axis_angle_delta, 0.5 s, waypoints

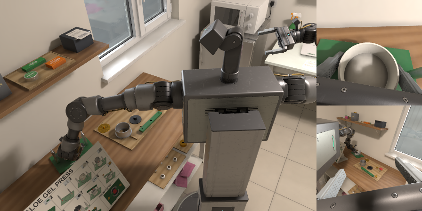R 374 -234 556, -4 99 -15, 92 10 38, 110. L 172 829 34, 60 45 -66, 60 -80 0, 110. Base. Camera -723 218 1156, 74 6 -66, 2 -100 -7

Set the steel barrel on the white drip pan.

right position: 0.0 0.0 0.0
left position: -1.5 -2.7 14.3; rotation: 0.34 0.23 -0.91 0.4; gripper: 11.0
